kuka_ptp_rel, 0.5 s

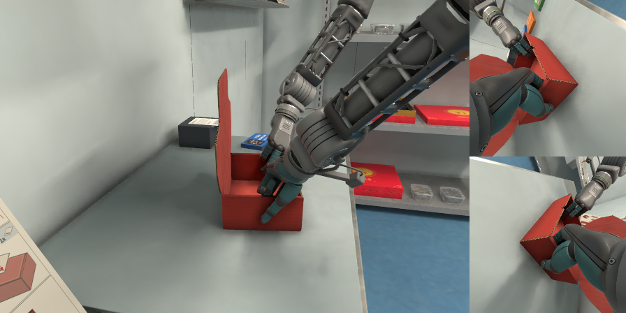R joints -56 9 -12 93 -97 21 18, 44 -134 892, 48 -7 -87, 2 100 -7, 4, tips 15 38 124, 23 57 124, 6 57 123, -10 43 57. L joints -51 16 -24 94 62 -11 -135, 57 102 894, 48 9 -87, 0 100 10, 6, tips 14 -38 124, 23 -59 123, 6 -58 123, -10 -43 56. Torso joints 708. Base. Camera 106 733 1254, 2 -94 -35, -100 -2 0

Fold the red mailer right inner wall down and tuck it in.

R: PTP_REL {A1 0.35, A2 0.19, A3 -0.30, A4 -0.49, A5 0.65, A6 -0.27, A7 -0.42}
R: GRIP(0.0)
R: SET_thumb({thumb_x 0.5, thumb_y 3.2, thumb_z -2.5})
R: SET_index({index_x 0.0, index_y -2.8, index_z -2.1})
R: SET_middle({middle_x -0.2, middle_y -2.1, middle_z -0.6})
R: SET_ring({ring_x -0.1, ring_y 0.8, ring_z -2.8})
L: PTP_REL {A1 -9.16, A2 -4.12, A3 6.40, A4 11.78, A5 -11.08, A6 -7.15, A7 5.00}
L: GRIP(31.7)
L: SET_thumb({thumb_x 1.4, thumb_y 13.7, thumb_z 0.4})
L: SET_index({index_x 1.4, index_y -11.3, index_z 1.7})
L: SET_middle({middle_x 0.2, middle_y -11.1, middle_z 1.7})
L: SET_ring({ring_x 0.7, ring_y 3.3, ring_z 7.9})
SET_torso({t1 1.9})
